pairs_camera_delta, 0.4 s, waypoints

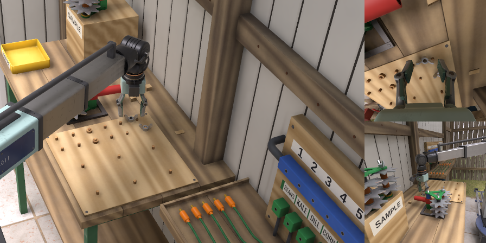R -160 -32 1913, -9 78 62, 98 -2 17, 55. Base. Camera 1184, 10 -78 -62

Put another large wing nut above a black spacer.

position x=-1 y=+7 z=+6 rotation rx=+0.1 ry=+0.1 rz=-0.1 | base forward=+0 left=+0 turn_left=+0.0
